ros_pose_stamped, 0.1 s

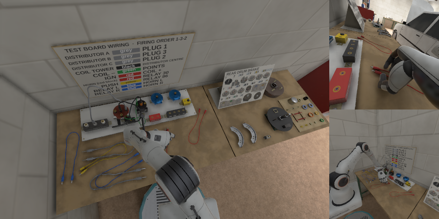R 571 109 19, 28 -26 -92, -30 -94 18, 9, tips 24 45 155, 25 89 156, 9 62 105, -14 57 94, -30 56 84. Base. Camera 300 244 989, 42 -14 -89, -9 -99 11
pose: {position: {x: 0.5710, y: 0.1093, z: 0.0195}, orientation: {x: 0.972, y: -0.135, z: 0.159, w: 0.113}}
gripper: {position: 0.0091}
thumb: {thumb_x: 0.0244, thumb_y: 0.0450, thumb_z: 0.1545}
index: {index_x: 0.0251, index_y: 0.0889, index_z: 0.1565}
middle: {middle_x: 0.0091, middle_y: 0.0621, middle_z: 0.1054}
ring: {ring_x: -0.0144, ring_y: 0.0570, ring_z: 0.0938}
little: {little_x: -0.0302, little_y: 0.0555, little_z: 0.0843}
base: {forward: 0.0000, left: 0.0000, turn_left: 0.000}

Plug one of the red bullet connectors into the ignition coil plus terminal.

pose: {position: {x: 0.5737, y: 0.1077, z: 0.0176}, orientation: {x: 0.965, y: -0.178, z: 0.154, w: 0.116}}
gripper: {position: 0.0062}
thumb: {thumb_x: 0.0244, thumb_y: 0.0460, thumb_z: 0.1545}
index: {index_x: 0.0251, index_y: 0.0878, index_z: 0.1565}
middle: {middle_x: 0.0081, middle_y: 0.0620, middle_z: 0.1054}
ring: {ring_x: -0.0134, ring_y: 0.0571, ring_z: 0.0938}
little: {little_x: -0.0292, little_y: 0.0555, little_z: 0.0843}
base: {forward: -0.0001, left: -0.0003, turn_left: 0.000}
